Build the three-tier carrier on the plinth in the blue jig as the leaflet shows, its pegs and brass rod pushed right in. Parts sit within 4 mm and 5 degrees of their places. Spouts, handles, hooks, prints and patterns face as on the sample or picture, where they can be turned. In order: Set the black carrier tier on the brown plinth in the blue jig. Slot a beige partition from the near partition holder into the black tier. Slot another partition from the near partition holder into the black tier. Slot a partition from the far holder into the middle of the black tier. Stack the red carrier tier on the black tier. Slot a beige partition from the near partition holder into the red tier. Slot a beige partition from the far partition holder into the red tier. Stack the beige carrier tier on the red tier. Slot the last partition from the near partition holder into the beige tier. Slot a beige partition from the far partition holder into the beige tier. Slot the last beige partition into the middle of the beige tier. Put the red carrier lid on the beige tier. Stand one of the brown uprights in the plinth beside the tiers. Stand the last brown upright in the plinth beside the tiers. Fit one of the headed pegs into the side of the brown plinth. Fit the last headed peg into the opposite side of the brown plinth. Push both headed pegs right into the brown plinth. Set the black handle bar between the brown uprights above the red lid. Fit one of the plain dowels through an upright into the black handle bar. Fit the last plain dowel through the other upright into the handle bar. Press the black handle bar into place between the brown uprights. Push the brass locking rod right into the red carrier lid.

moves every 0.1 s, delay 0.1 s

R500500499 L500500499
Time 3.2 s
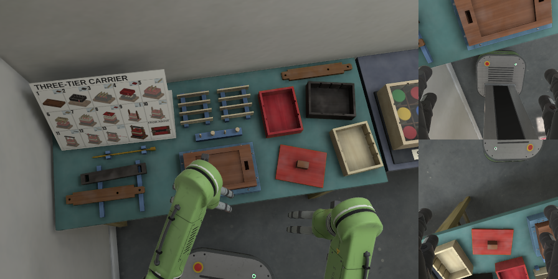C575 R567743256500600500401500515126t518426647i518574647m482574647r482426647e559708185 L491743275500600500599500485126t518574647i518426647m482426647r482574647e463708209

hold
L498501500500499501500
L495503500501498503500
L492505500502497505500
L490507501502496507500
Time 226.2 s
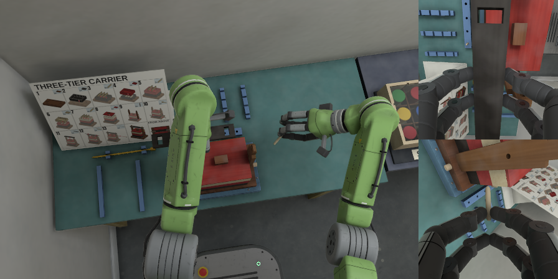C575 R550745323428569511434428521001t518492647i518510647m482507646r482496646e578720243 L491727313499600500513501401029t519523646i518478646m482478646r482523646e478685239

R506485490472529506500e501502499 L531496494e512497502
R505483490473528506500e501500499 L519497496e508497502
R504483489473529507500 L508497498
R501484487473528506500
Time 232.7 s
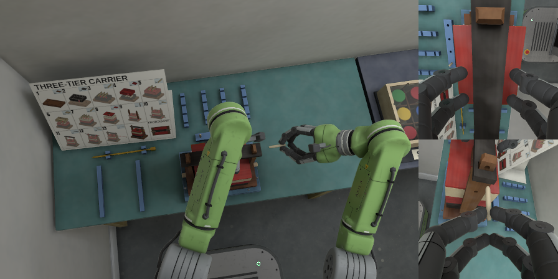C575 R549735309431570516487466593001t518492647i518510647m482507646r482496646e575720229 L506736302500600500514500401049t518532647i518468647m482468646r482532646e484694231

L478488497501500494500
L463491494502500488500
L452496492502500483500
L447500491502500480500
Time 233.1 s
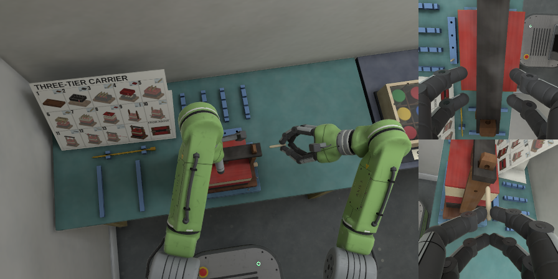C575 R549735309431570516487466593001t518492647i518510647m482507646r482496646e575720229 L495731301512599502514500401049t518532647i518468647m482468646r482532646e478693228

L446502491503500480500
L448503492504502480500
L457503495507510484500
L467502499512519488500t501497500i500503500m500503500r500498500
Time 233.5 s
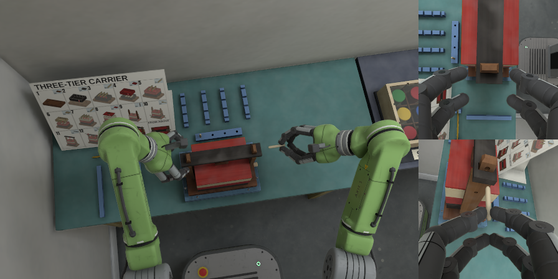C575 R549735309431570516487466593001t518492647i518510647m482507646r482496646e575720229 L474732298541591507512502401049t518532647i518468647m482468646r482532646e467696222

L474502504518527493500t501491500i500508500m500508500r500492500
L478502508521532496500t500488500i500512500m500512500r500489500
L482502508523534498500t500488500i500512500m500512500r500489500
L485501507523534498500t500494500i500505500m500505500r500496500e488500511
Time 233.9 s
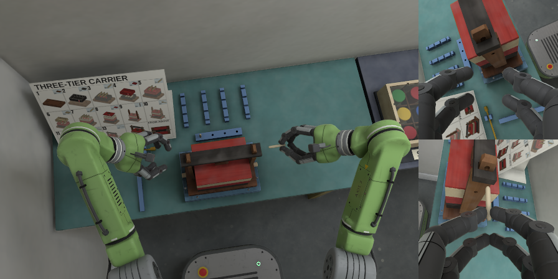C575 R549735309431570516487466593001t518492647i518510647m482507646r482496646e575720229 L463733301554584510472529408030t518522647i518476647m482477647r482524646e460699225

L486501506524534498500t500497500i500505500m500505500r500496500e488495511
L486501506525534498500t500498499i500503499m500503499e488492512
L485502507526533499500t500493498i500510497m500510497r500491498e487495511
L483501508527531500500t500499500i500501500m500501500r500497500e487497511
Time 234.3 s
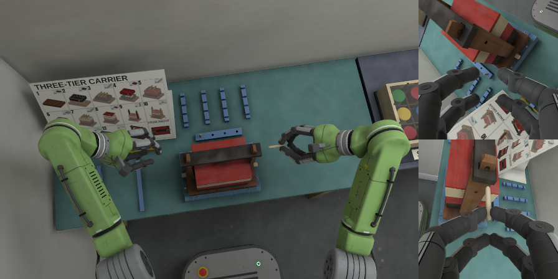C575 R549735309431570516487465593001t518492647i518510647m482507646r482496646e575720229 L457733304562578509436557448018t519517646i518483646m482483646r482519646e454698230

L482502508528531500500t500497499i500505499m500505499r500495499e486499511
L482501509528530500500t500503501i500497502m500497502r500502501e485498513
L482501509527529500500m500497501e484496514
L483501508524526501500i500497501e485494514
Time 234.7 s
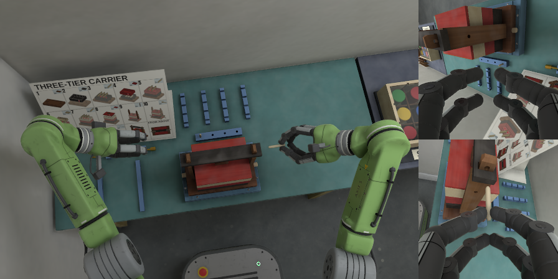C575 R549735309431570516487466593001t518492647i518510647m482507646r482496646e575720229 L449734309568573511426567507013t519515646i518485646m482486646r482515646e448696235

L488500506518519501500
L492500503511511500500
L497500500505505500500
L500499499
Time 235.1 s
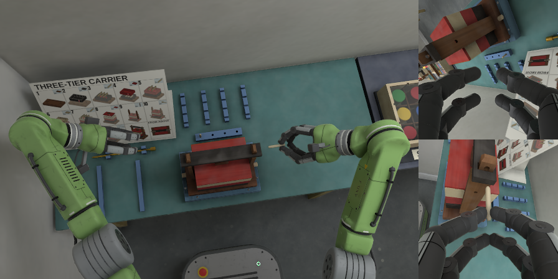C575 R548735309431570516487466593001t518492647i518510647m482507646r482496646e575720229 L444735311570570510432562540017t519516646i518483647m482483647r482517646e443695240

hold
hold
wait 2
L501500499
L502500500
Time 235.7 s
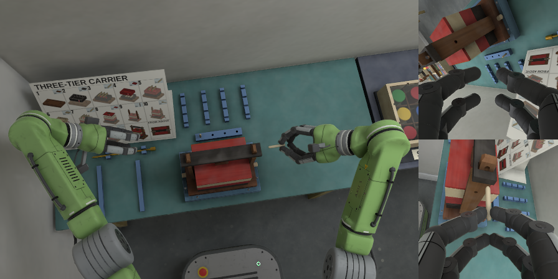C575 R549735309431570516487466593001t518492647i518510647m482507646r482496646e575720229 L444735311570571510432562540017t519516646i518483647m482483647r482517646e443695240

hold
hold
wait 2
L501502499
R501499499e501504503 L501506499e500508501
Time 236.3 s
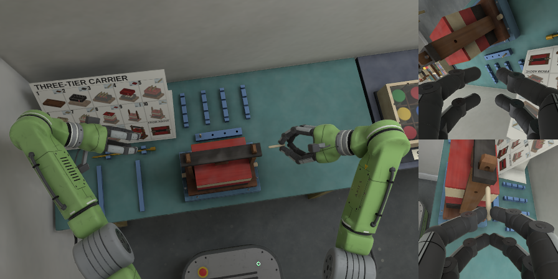C575 R549735309431570516487466593001t518492647i518510647m482507646r482496646e575720229 L444735312570571510432562540017t519516646i518483647m482483647r482517646e443695241

Re501507504 L501510498e500512500
R500498499e501508505 L500514498e500515500
Re501508506 L500515499e499516501
Re502508506 L500518499e499518502
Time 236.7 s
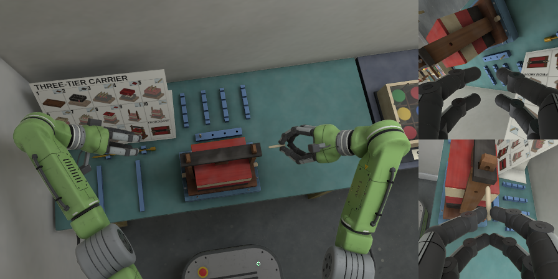C575 R549735309431570516487466593001t518492647i518510647m482507646r482496646e575723230 L445739311570571510432562540017t519516646i518483647m482483647r482517646e443699240

Re501506505 L501518499e499518501
Re501504504 L501514499e500514501
R501500499e501504503 L501509499e500509501
Re501503503 L500506499e499506501
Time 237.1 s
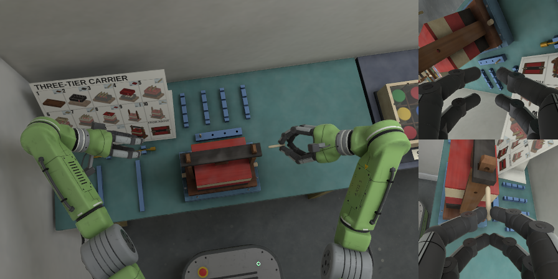C575 R548735309431571516487466593001t518492647i518510647m482507646r482496646e576726232 L445747311570571510432562540017t519516646i518483647m482483647r482517646e443707240

Re501502503 L500504498e499505501
Re501501502 L500502499e499504501
Re501501502 L501501499e500503501
Re501501502 L501501499e500502501
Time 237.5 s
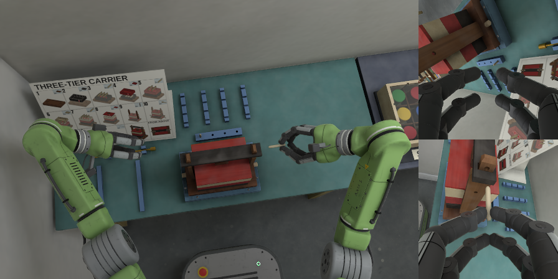C575 R549735309431570516487466593001t518492647i518510647m482507646r482496646e576727232 L444749311570571510432562540017t519516646i518483647m482483647r482517646e443709240

Re501501502 L501501499e500502501
Re501501502 L501501499e499502501
L501501499e500504501
L500502498
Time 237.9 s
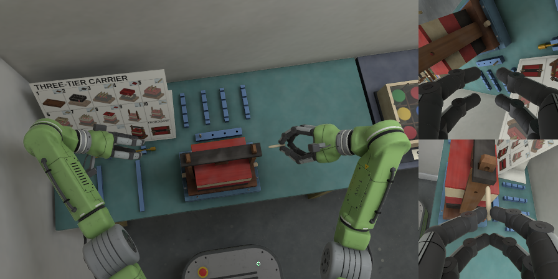C575 R549735309431570516487466593001t518492647i518510647m482507646r482496646e576727232 L445750312570571510432562540017t519516646i518483647m482483647r482517646e443710241

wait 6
Rm500488494r500513493
Ri500482492
Rr500512493
Ri500483492m500489494
hold
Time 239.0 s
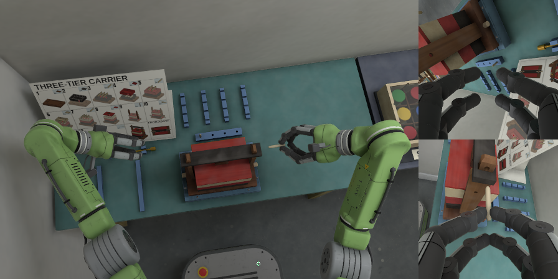C575 R549735309431570516487466593001t518492647i518509647m482507645r482496645e576727233 L444751311570571510432562540017t519516646i518483647m482483647r482517646e443711240

hold
Rm500488494
hold
Rr500513494
hold
Rm500487494 L502500500501501500500
L506503502503503501500
L512507506506507502500
L521513512510512503500
L528517518514517504500
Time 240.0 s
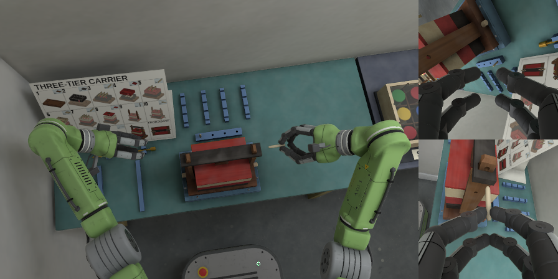C575 R549735309431570516487466593001t518492647i518509647m482507645r482496645e576727233 L447753313570571509434559546017t519516646i518483647m482483647r482517646e444712241

L533521522516520504500
L536523523517521504500
L536523523518522505500
L536522522519522505500
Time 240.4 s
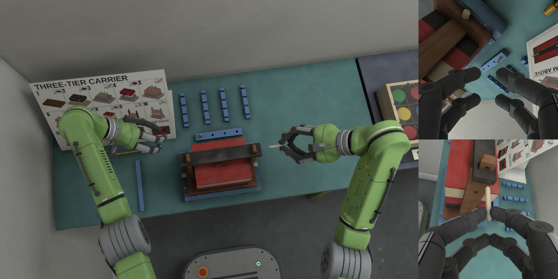C575 R549735309431570516487466593001t518492647i518509647m482507645r482496645e576727233 L460762322568573505449542575017t519517647i518483647m482483647r482517646e449719248

L538522519520521503500
L539521515519521501500
L537519510518520496500
L533515506516517492500
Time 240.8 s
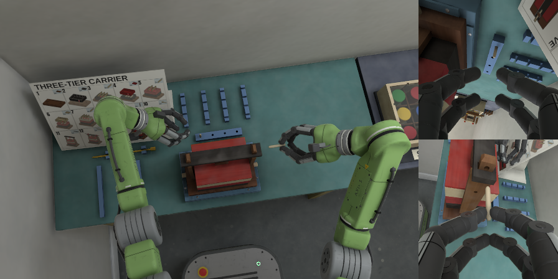C575 R549735309431570516487466593001t518492647i518509647m482507645r482496645e576727233 L476772331566575504476517596017t519517647i518483647m482483647r482517646e456721254

L523510503512512492500
L514505501508507495500
hold
hold
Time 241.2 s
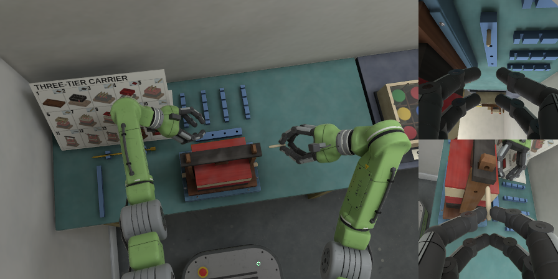C575 R549735309431570516487466593001t518492647i518509647m482507645r482496645e576727233 L487776333574567502496501600017t519517647i518483647m482483647r482517646e458721257

hold
hold
hold
hold
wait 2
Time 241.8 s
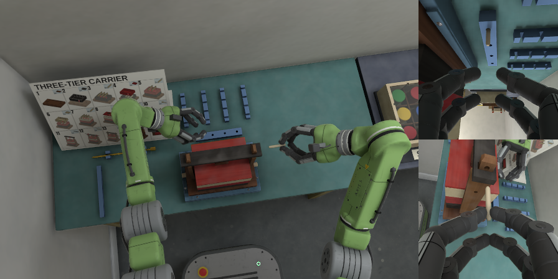C575 R549735309431570516487466593001t518492647i518509647m482507645r482496645e576727233 L488777333574567503496500600017t519517647i518483647m482483647r482517646e458722256

L501506498
L503515498
L505524498
L506529498
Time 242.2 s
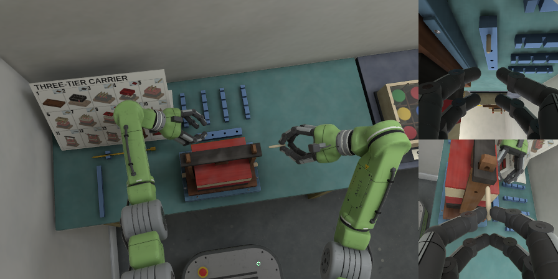C575 R549735309431570516487466593001t518492647i518509647m482507645r482496645e576727233 L488781333574567503496500600017t519517647i518483647m482483647r482517646e458722257

L505523498
L503513499
hold
L501500499
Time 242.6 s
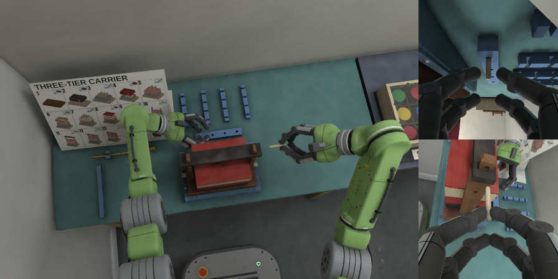C575 R549735309431570516487466593001t518492647i518509647m482507645r482496645e576727233 L490790333574567503496500600017t519517647i518483647m482483647r482517646e458719260

hold
hold
hold
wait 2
L500498497
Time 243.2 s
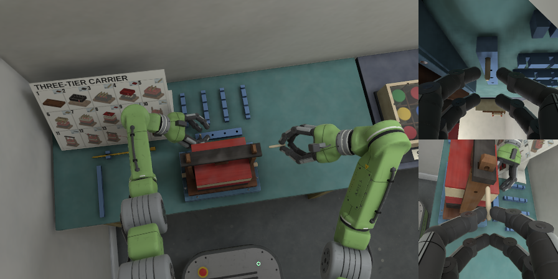C575 R549735309431570516487466593001t518492647i518509647m482507645r482496645e576727233 L490790333574567503496500600017t519517647i518483647m482483647r482517646e458719261

hold
hold
hold
hold
Lt500495500i500505500m500505500r500496500
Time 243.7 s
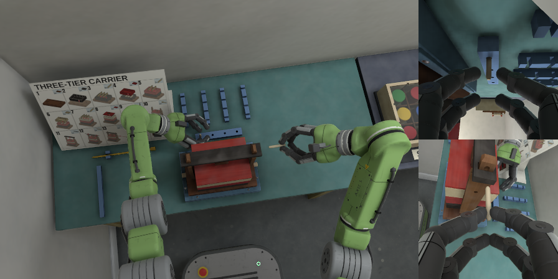C575 R549735309431570516487466593001t518492647i518509647m482507645r482496645e576727232 L490790332574567503496500600017t519517647i518483647m482483647r482517646e459719260

hold
Lt500495500i500505500m500505500r500495500
Lt500495500i500505500m500505500r500495500
Lt500495500i500505500m500505500r500495500
